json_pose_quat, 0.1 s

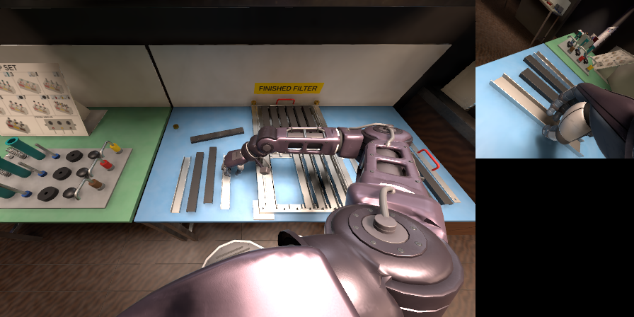R 393 -108 54, 1 4 -100, 34 94 5, 15, tips 13 26 105, 20 53 105, 5 53 105, -8 34 56, -18 33 50. Base. Head -20 56. Camera 118 -27 574, 53 -19 -83, -34 -94 0
{"arm": {"position": [0.393, -0.108, 0.054], "rotation": [0.002, 0.173, 0.985, 0.023], "gripper": 0.015, "thumb": [0.013, 0.026, 0.105], "index": [0.020, 0.053, 0.105], "middle": [0.005, 0.053, 0.105], "ring": [-0.008, 0.034, 0.056], "little": [-0.018, 0.033, 0.050]}, "base": [0.000, 0.000, 0.000], "head": [-0.349, 0.976]}

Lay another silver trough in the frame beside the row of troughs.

{"arm": {"position": [0.403, -0.081, 0.047], "rotation": [-0.002, 0.174, 0.985, 0.003], "index": [0.020, 0.054, 0.105], "little": [-0.018, 0.033, 0.049]}, "head": [-0.347, 0.975]}
